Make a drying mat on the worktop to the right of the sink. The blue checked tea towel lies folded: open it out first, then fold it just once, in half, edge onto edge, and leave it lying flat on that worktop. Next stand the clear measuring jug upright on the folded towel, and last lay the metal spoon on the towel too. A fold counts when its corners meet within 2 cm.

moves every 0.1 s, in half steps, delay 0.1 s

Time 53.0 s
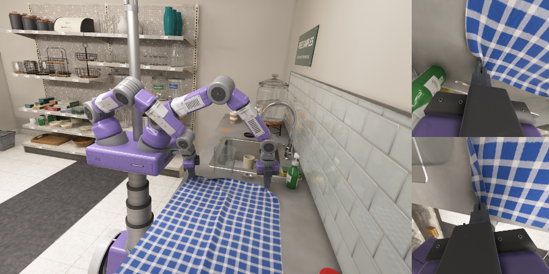C520 R491641494513594532497532405003e425539476 L580641478514598515402512514003e517532474

R500500500500500500528 L500500500501500502540
L500500500500500500529
hold
hold
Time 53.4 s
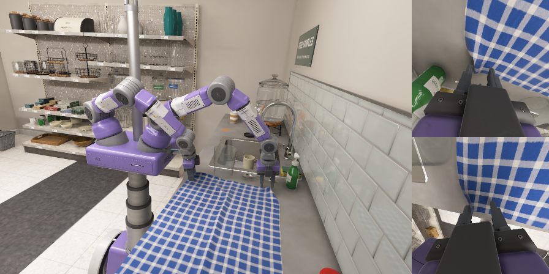C520 R491641494513594532497532405044e426539476 L580641478514598515402512514043e518532474

hold
hold
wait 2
R498480494 L498478497
R495442486 L494440492
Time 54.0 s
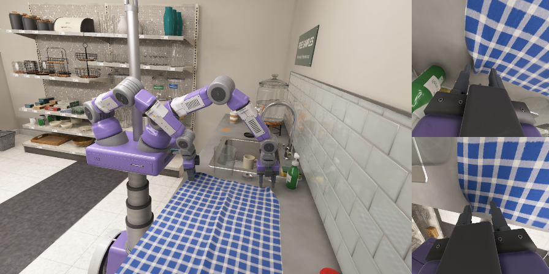C520 R491641494513594532497533405044e426539476 L579641478514598515402511514044e518532474

R489422476498500501500 L490422483499496498500
R484432465497502502500 L485430466496488498500
R482460449495506504500 L485456444492474499500
R478488431489508506500 L485488414488456497500
